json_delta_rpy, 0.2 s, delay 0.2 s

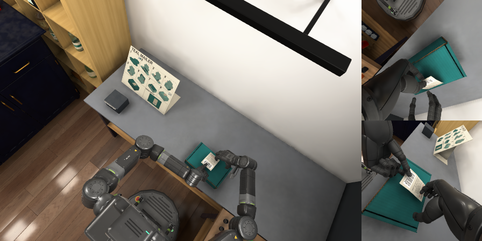R 563 -138 125, -7 -8 -99, 12 99 -9, 57, tips 15 11 125, 21 83 125, 4 83 125, -12 84 122, -27 85 109. L 489 -70 125, 92 -9 -38, 38 14 91, 0, tips 15 -43 124, 17 -53 125, 6 -45 63, -10 -43 56, -22 -42 51. Base. Camera 131 -34 1374, 36 19 -91, 63 -78 8

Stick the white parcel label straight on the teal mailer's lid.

{"right": {"position": {"x": -0.4, "y": 1.3, "z": -9.8}}, "left": {"position": {"x": -0.3, "y": 0.0, "z": -0.2}}}
